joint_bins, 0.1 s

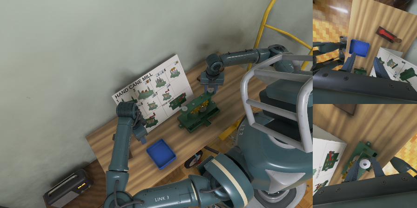R joints 79 35 -76 106 83 -100 113, 437 -124 153, 0 0 -100, -70 -71 0, 38. L joints 110 70 -93 111 -78 102 -46, 399 330 256, 0 0 -100, 100 3 0, 52. Torso joints 383. Base. Camera -23 404 1053, 53 -23 -82, -57 -81 -14

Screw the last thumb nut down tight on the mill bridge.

129 127 127 127 128 127 86 88 128 128 128 128 128 128 128 120 128 128 128 128
